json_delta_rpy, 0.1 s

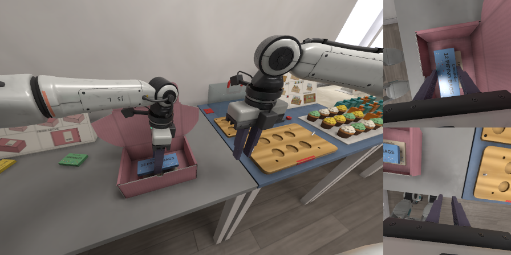R 361 -249 147, -1 0 -100, -1 -100 0, 26. L 468 7 68, -1 21 -98, 100 0 -1, 56. Base. Camera 154 -26 440, 77 -24 -60, -29 -96 0

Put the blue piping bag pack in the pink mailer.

{"left": {"position": {"x": -0.2, "y": 0.3, "z": -8.6}, "grip": 0.35}}
